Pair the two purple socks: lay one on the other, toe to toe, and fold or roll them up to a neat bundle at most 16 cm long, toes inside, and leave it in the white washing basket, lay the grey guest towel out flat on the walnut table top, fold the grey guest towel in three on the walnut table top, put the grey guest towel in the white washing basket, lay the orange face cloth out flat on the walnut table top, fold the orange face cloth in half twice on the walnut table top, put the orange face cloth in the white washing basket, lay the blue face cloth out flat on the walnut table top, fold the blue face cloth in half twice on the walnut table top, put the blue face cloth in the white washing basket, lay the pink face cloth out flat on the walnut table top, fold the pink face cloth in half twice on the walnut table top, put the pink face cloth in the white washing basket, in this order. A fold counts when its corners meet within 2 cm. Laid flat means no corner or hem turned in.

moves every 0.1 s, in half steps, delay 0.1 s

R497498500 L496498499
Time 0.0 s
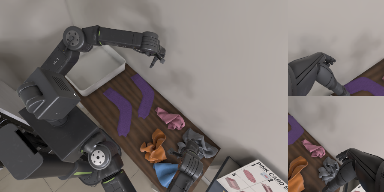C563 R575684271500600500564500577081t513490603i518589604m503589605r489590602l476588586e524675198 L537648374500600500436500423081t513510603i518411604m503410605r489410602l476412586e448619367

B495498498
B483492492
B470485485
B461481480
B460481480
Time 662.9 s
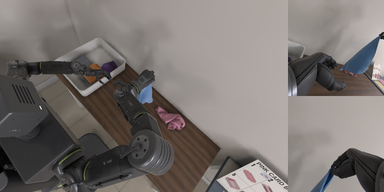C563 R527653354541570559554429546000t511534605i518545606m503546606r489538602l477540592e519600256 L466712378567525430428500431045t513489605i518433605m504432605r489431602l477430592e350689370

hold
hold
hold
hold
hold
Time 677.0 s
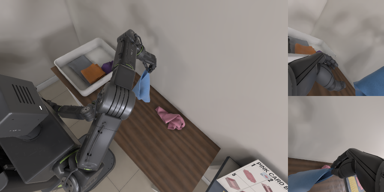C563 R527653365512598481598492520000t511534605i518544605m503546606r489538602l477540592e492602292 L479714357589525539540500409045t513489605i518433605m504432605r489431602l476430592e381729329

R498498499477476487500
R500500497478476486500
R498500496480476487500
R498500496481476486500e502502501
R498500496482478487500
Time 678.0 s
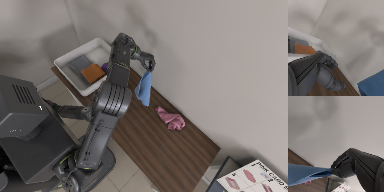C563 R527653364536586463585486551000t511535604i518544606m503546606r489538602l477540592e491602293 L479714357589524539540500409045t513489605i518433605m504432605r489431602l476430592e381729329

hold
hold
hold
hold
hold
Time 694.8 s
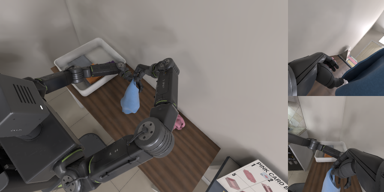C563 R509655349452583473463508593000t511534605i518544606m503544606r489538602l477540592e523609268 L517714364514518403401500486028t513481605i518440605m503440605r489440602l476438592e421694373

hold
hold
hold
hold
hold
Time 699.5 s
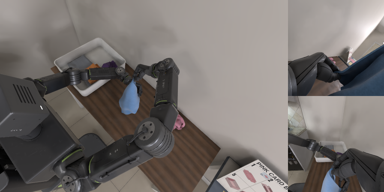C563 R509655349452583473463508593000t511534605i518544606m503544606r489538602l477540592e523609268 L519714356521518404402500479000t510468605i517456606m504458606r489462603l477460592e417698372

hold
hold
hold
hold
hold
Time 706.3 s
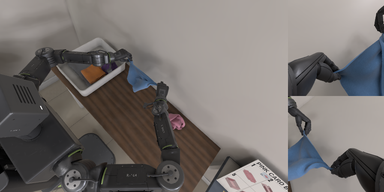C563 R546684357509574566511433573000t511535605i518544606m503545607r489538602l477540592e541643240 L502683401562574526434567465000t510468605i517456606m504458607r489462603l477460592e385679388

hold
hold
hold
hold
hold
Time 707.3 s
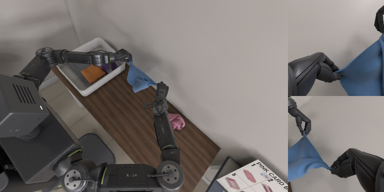C563 R546684357508574567511433573000t511535605i518544606m503545607r489538602l477540592e541643240 L502683401562574526434567465000t510468605i517456606m504458607r489462603l477460592e385679388

R488498483513494520500 L484498485495500504500
R481498478519492527500 L477498480494500505500
R479500474525490529500 L475496476492500507500
R476500472530488530500 L475496473492498507500
R478500473531488526500 L475496473492498507500
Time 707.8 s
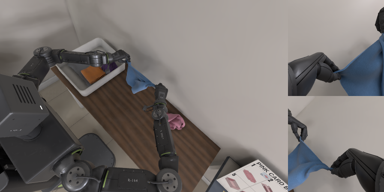C563 R542683354493565575519427565000t511535605i518544606m503545607r489538602l477540592e541662232 L499683398560577523433564462000t510468605i517456606m504458607r489462603l477460592e382677388

R481500473532490521500 L475498476492500507500
R483502472534492518500 L475498476492500507500
R485504471536494515500 L477498477492500507500
R486506469537494511500 L477496477494498505500
R485506471538494506500 L477496477494498505500
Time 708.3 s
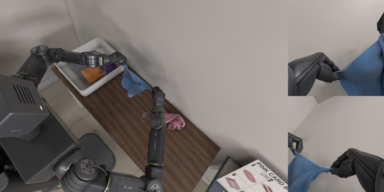C563 R537683349478541588526415546000t511535605i518543606m503545607r489538602l477540592e524701230 L493683392555581519430557457000t510468605i517456606m504458607r489462603l477460592e379676388

R482504471540494500500 L477496475491498506500
R478504473541494496500 L477498475491498506500
R476502472541496489500 L475498476492498507500
R475502473540496483500 L475498476492498507500
R475502473537496478500 L477496475492498507500
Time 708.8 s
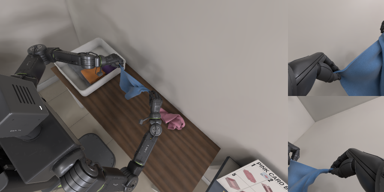C563 R533683343475515596520404520000t511535605i518543606m503545607r489538602l477540592e501721239 L488683387551585515429552453000t510468605i517456606m504458607r489462603l477460592e377674388

R477500475536496472500 L477496475492498507500
R478500476533496467500 L478496476492500507500
R478498479528496463500 L478496479491500506500
R480498480523496460500 L480498480491498506500
R482496481520496457500e506498522 L483498482492498507500
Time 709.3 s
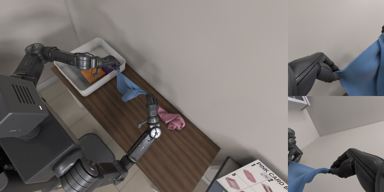C563 R528683339475500597495400498000t511535605i518543606m503545607r489538602l477540592e494724245 L483682382547588510427545449000t509469605i517456606m504458607r489462603l477460592e375673388

R486496485517496458500 L488498486494498505500
R490498490515496456500 L493498490494498505500
R495498494514496458500 L495498494
R498498496513496460500 L498498496495500504500
R498498496512496461500e544476505
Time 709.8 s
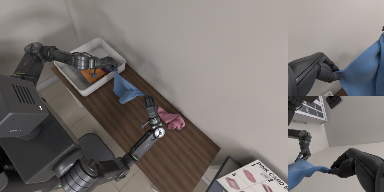C563 R526683337472497596464408486000t510535605i518543606m503545607r489538602l477540592e498722249 L482682380544590507426540446000t509469605i517456606m504458607r489462603l477460592e375672389

R500498497513496462500e551472496 L500498497496500502500
R500498497513498462500e552470491 L498498499498498503500
R500498497513498462500e550470493 L498498499498498503500
R500498497512498461500e548468493 L498498499498500503500
R500500497512498461500e548468493 L500498497496500502500
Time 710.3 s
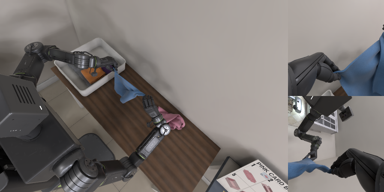C563 R526683337469495595442422477000t510535605i518543606m503545606r489538602l477540592e509716247 L482682380542591505426538444000t509469605i517457606m504458607r489462603l477460592e376672389

R500498497512498461500e546466492
R500500497512498461500e544464491
R500498497512498461500e547460488 L498498499499500502500
R500498497513500462500e550454483 L498498499498500503500
R500498497513500462500e549452482
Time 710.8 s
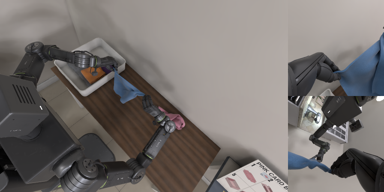C563 R526683337466496594420448469000t510535605i518542605m503545606r489538602l477540592e519708245 L482682380541591503425535444000t509469605i517457606m504458607r489462603l477460592e377671389

R500498497513500462500e546450482 L498498499496498502500
R500498497512500461500e541452486
R500498497512500461500e536456489
R500498497513500462500e530460490 L498498499499500502500
R500500497513500462500 L498498499498500503500
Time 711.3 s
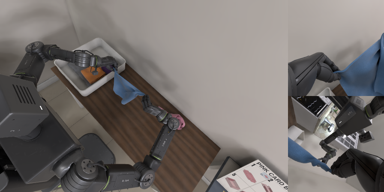C563 R526683337466496594410473466000t510535605i518542605m503545606r489538602l477540592e528698241 L482682380540592501425533442000t509469605i517457606m504458607r489462603l477460592e377671389

R498500499513500462500e522468494
R498498499513500462500t504515494i499492497m500493497e522466494 L498498499496498502500e502492501
R500498497513500462500t504516494e522464491
R498498496513500462500t504517494i499491497m501493497e520464490 L497498498496500502500
R498498496515500461500t504516494i498493497e520464490
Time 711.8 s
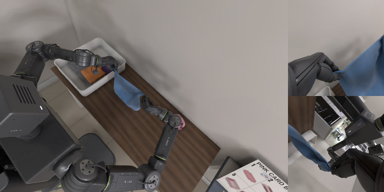C563 R526683337464496593407507465000t510535605i519541605m502545606r489538602l477540592e532691239 L482682380538592499425530441000t509469605i517457606m504458607r489462603l477460592e378670390

R498498499516500462500t505519493i498491496m501492496e518464489 L498498499498500503500
R498498499516500462500t504519493e518462489
R498498499517500465500e516464489 L498498499496498502500
R500498497512498474500m502492497
hold
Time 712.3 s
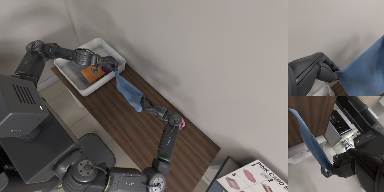C563 R526683337463495593412534467000t509535605i518541605m502544606r489538602l477540592e536683236 L482682380537593497425528440000t509469605i517457606m504458607r489462603l477460592e378669390

Rt504514495i499493497m502493497
Rt504509497i499495498m501494497
hold
hold
hold
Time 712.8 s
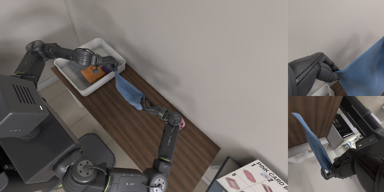C563 R526683337462495592414538467000t510535605i518542605m503545607r489538602l477540592e536683236 L482682380537593497425528440000t509469605i517457606m504458607r489462603l477460592e378669390

hold
hold
hold
hold
hold
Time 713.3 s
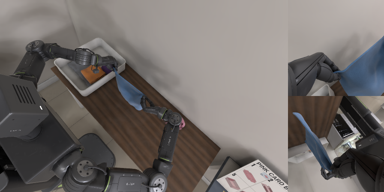C563 R526683337462495592414538467000t510535605i518542605m503545607r489538602l477540592e536683236 L482682380537593497425528440000t509469605i517457606m504458607r489462603l477460592e378669390

hold
hold
hold
hold
hold
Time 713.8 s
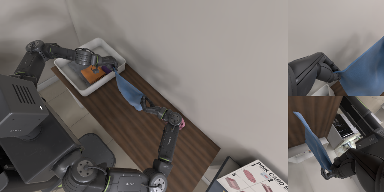C563 R526683337462495592414538467000t510535605i518542605m503545607r489538602l477540592e536683236 L482682380537593497425528440000t509469605i517457606m504458607r489462603l477460592e378669390

hold
R495498494502500494500 L495500496497500500500
R492500491506500489500 L492500494493502502500
R486500485510498480500 L486498489485502504500
R480498480513496472500 L480498483476502505500
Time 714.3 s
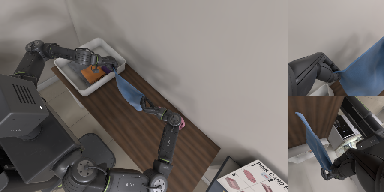C563 R525683336462494592416543468000t510535605i518542605m503545607r489538602l477540592e536683234 L481682379536593493424524439000t509469605i517457606m504458607r489462603l477460592e378669390

R477498477518494466500 L476498479472500507500
R475498473519494464500t504511497 L474498478470500507500
R475500473521492463500t504512496i499494497 L474500478468500509500
R475500473519490464500t504514495i499493497m501493497 L476500479468500509500
R477500475519490464500t504515495i499492497 L476500479468498509500
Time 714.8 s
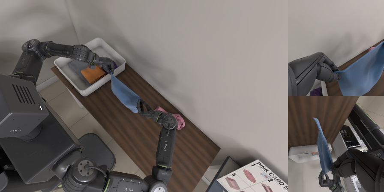C563 R519683330454492589435571472000t509535605i519542605m503545607r489538602l477540592e535681227 L475682373530590470424504435000t509469605i517457606m504458607r489462603l477460592e374668389

R477498475519490464500t504517494i498491497m501492497 L477500477470498507500
R477500475519488464500t505518493i498491496 L474500478470498507500
R477500475521486466500m501491496 L474500478471496508500
R478500476521486466500 L474502478471496508500
R478500476520486467500t504519493i498492497 L477502477471496508500
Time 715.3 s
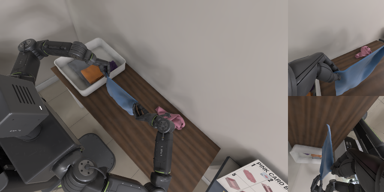C563 R514683324444492583459589481000t510535605i518540605m504544607r489538602l477540592e535679221 L470683368526583451426484435000t509469605i517457606m504458607r489462603l477460592e370667388

R478500476520486467500 L477502478471494508500
R477500477520486467500 L476500479473494509500
R477498478520484467500 L476502479473494509500
R478498476519484469500 L476502479474494508500
R478500476519482469500t504514496i500494498m500493497 L477502477474494508500
